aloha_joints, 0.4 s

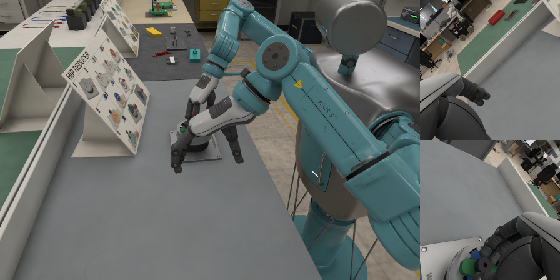R joints 140 41 -110 121 87 -53 47, 507 -85 949, 0 -1 -100, 80 61 -1, 21, tips 15 28 124, 24 65 125, 6 64 124. L joints 125 52 -72 111 80 -97 56, 540 232 1061, 1 0 -100, -100 0 -1, 96, tips 15 12 123, 21 -106 124, 4 -106 125. Torso joints 155. Base. Camera 620 642 1409, -16 -80 -58, -99 17 3
[2.173, 0.914, -1.252, 1.940, 1.402, -1.691, 0.986, 1.00, 0.015, 0.012, 0.123, 0.021, -0.106, 0.124, 0.004, -0.106, 0.125, 2.444, 0.707, -1.921, 2.105, 1.515, -0.922, 0.823, 0.22, 0.015, 0.028, 0.124, 0.024, 0.065, 0.125, 0.006, 0.064, 0.124, 0.155, 0.000, 0.000, 0.000]

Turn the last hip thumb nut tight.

[2.173, 0.913, -1.252, 1.939, 1.402, -1.691, 0.985, 1.00, 0.015, 0.012, 0.123, 0.021, -0.106, 0.124, 0.004, -0.106, 0.125, 2.188, 0.741, -1.698, 1.842, 2.036, -0.989, -0.339, 0.25, 0.015, 0.027, 0.124, 0.024, 0.066, 0.125, 0.006, 0.066, 0.125, 0.155, 0.000, 0.000, 0.000]
